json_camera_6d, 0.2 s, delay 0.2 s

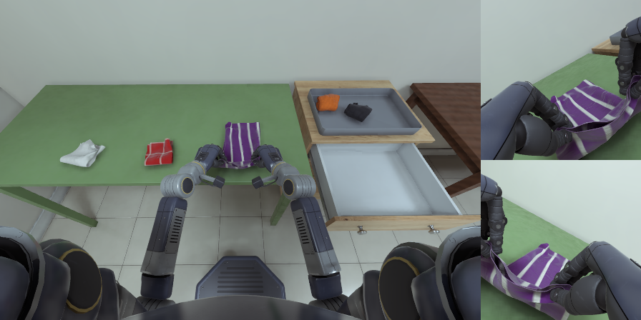R 55 1 702, -34 19 92, -15 -98 14, 0, tips 15 42 125, 21 53 126, 5 53 126, -13 47 121, -28 49 109. L -67 0 701, 33 19 92, -15 98 -14, 0, tips 15 -40 125, 22 -51 126, 5 -51 126, -13 -47 121, -28 -48 109. Base. Head 0 56. Camera 1491, 0 -56 -83
{"right": {"position": [0.055, 0.001, 0.702], "rotation": [-0.928, 0.092, -0.361, -0.152, -0.978, 0.142], "gripper": 0.000, "thumb": [0.015, 0.042, 0.125], "index": [0.021, 0.053, 0.126], "middle": [0.005, 0.053, 0.126], "ring": [-0.013, 0.047, 0.121], "little": [-0.028, 0.049, 0.109]}, "left": {"position": [-0.067, 0.000, 0.701], "rotation": [0.930, 0.093, -0.356, -0.154, 0.977, -0.145], "gripper": 0.000, "thumb": [0.015, -0.040, 0.125], "index": [0.022, -0.051, 0.126], "middle": [0.005, -0.051, 0.126], "ring": [-0.013, -0.047, 0.121], "little": [-0.028, -0.048, 0.109]}, "base": [0.000, 0.000, 0.000], "head": [-0.001, 0.978]}

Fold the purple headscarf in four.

{"right": {"position": [0.057, -0.032, 0.700], "rotation": [-0.927, 0.023, -0.375, -0.137, -0.950, 0.281], "gripper": 0.000, "thumb": [0.020, 0.077, 0.106], "index": [0.019, 0.031, 0.116], "middle": [0.005, 0.042, 0.120], "ring": [-0.013, 0.047, 0.121], "little": [-0.028, 0.049, 0.109]}, "left": {"position": [-0.066, -0.032, 0.699], "rotation": [0.928, 0.013, -0.372, -0.129, 0.949, -0.288], "gripper": 0.000, "thumb": [0.020, -0.076, 0.106], "index": [0.018, -0.030, 0.116], "middle": [0.005, -0.041, 0.120], "ring": [-0.013, -0.047, 0.121], "little": [-0.028, -0.048, 0.109]}, "base": [0.000, 0.000, 0.000], "head": [-0.001, 0.978]}
